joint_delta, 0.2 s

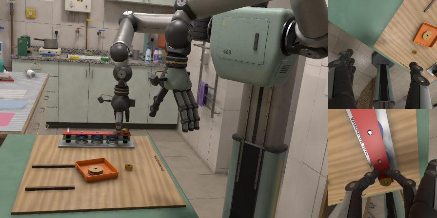R joints 95 74 -121 122 -66 -13 -90, 371 -375 79, 0 0 -100, -71 -71 0, 13, tips 0 -17 145, 23 102 130, 0 14 147, -23 102 129. L joints 117 14 -119 95 -67 24 -101, 542 63 262, 0 0 -100, 0 -100 0, 126, tips 0 76 145, 23 -74 147, 0 -74 147, -23 -74 147. Torso joints 877. Base. Camera 1247 709 527, -70 -67 -24, -71 70 9

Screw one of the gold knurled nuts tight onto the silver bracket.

R477500517495502495766491t500505500i500501499m500495500r500500500 L497499499500502496501500 T504 B500500500
